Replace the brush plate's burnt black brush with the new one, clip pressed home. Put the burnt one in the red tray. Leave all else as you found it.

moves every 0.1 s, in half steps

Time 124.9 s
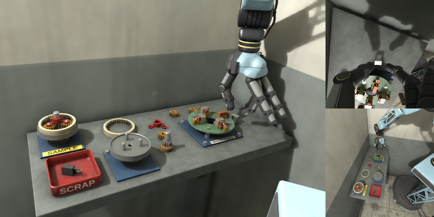C528 R563588431503600496567495426029t500473676i530623658m500525678r470623658e536446347

R497516501
R496528505i500502498
R498530506
R499522502t500502500i500502498m500498500
R500514500t500505500m500495500
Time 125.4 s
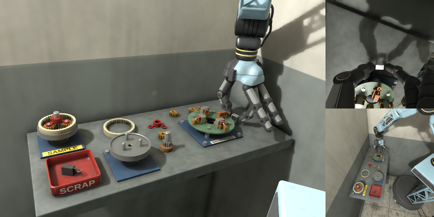C528 R563594432503600496567495426027t500474676i530623659m500524678r470623658e535450350

Ri500502498
R500502500t500505500m500495500
R501500498t500505500m500495500
Rt500501500m500499500
Rt500516494i500500499m500476489r500499500
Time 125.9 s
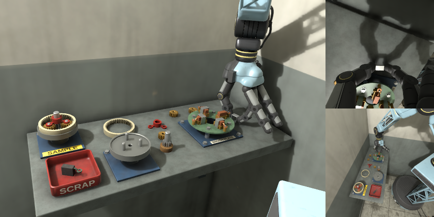C528 R563595432503600496567495426019t500478676i530622659m500520679r470623658e535450351

R500498500t500530484i500497502m500454472r500496503
R500486500t500541475i500494505m500443457r500493506
R497468497500502500500i500494505r500493505
R480442483500512500500i500495504m500443458r500495504
R462424469500522500500t500538477i500496503r500495503
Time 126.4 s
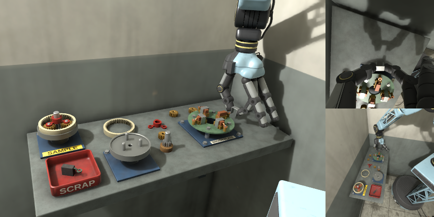C528 R559586430503600496563495422014t500481674i530612667m500518677r470612667e535446346

R442430452500532500500i500496503m500442457r500494504
R436454445500536500500e460476430
R455498462498524499500i500498501r500494504e465498465
R481532487
R501532503498502499500
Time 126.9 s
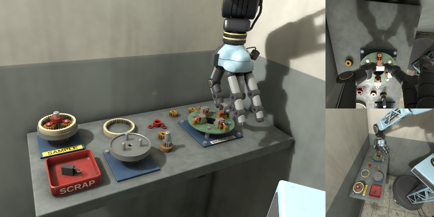C528 R549582421502600496546495411014t500481674i530608670m500518677r470604673e527442334

R502512501i500497502r500499500
Rt500538478i500495503
hold
Ri500498501r500497502
R498504499i500498501r500495502
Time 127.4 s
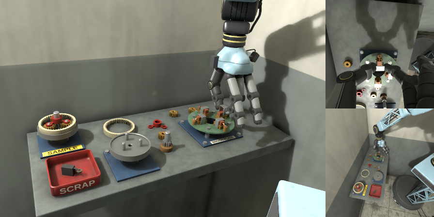C528 R549583421502600495546495411014t500481674i530603673m500518677r470602673e527443335

R498508499500502500500
R500512500
R500510500i500498501r500496501
R500510500
R500512500
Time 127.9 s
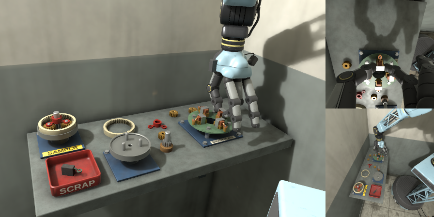C528 R548586421502600495545495411014t500481674i530601674m500518677r470595676e526444336

hold
R501502498i500498501
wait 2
R501504498
R501508498
R501512498
R501516498
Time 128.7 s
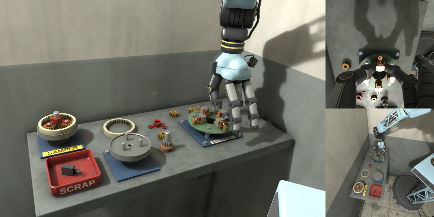C528 R548587421502600496545495411014t500481674i530600675m500518677r470595676e526445337

R501522498
R501524498
R501524498
Rt500538478i500499500m500443459
hold
hold
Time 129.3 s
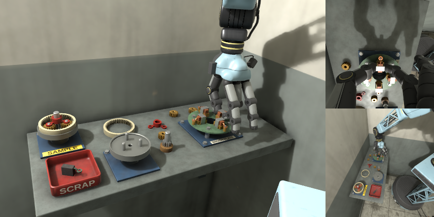C528 R548587422502600496545495411014t500481674i530598675m500519676r470595676e526445338

R501512496i500497501
R501504496
R501500498
R501496498
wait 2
R501498498t500530484i500499500m500454472
R501500498t500511496m500482493
Rt500499500i500501500m500499500
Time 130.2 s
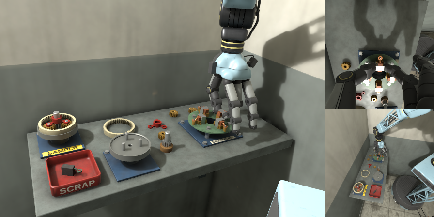C528 R548587421502600495545495411016t500480675i530595676m500519677r470595676e526445337

Ri500501500m500501500
hold
Rt500500499
Rt500498500i500502499m500502500r500502499
R500496500t500493500i500511494m500507500r500511495
R502468501t500491500i500517490m500510500r500516491
R502436501502498501500t500495501i500518489m500503501r500517490
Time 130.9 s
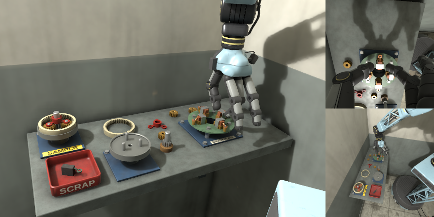C528 R548582422502600496545495411032t500472675i530608669m500527677r470606670e527443336

R501416496511482504500t500496501i500517488m500503501r500515490e521452444
R501414496520464504500t500495501i500512491m500504501r500511492
R501428496526452504500t500492500i500508493m500508500r500509494
R503446497533446502500t500489500i500505496m500511500r500507495
R503456497534446499500t500488500m500512500r500505496
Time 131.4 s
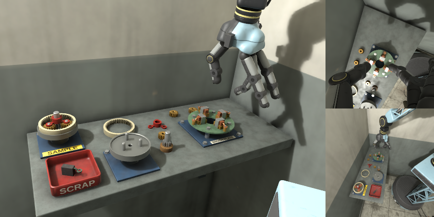C528 R548563421497598518576515436050t500462676i530624658m500536678r470622659e540427318

R500458494533448496500t500487500m500512500
R499468496527460496500t500487500m500512500r500502498
R501478498518474495500t500490500m500509500
R500490500509486497500
hold
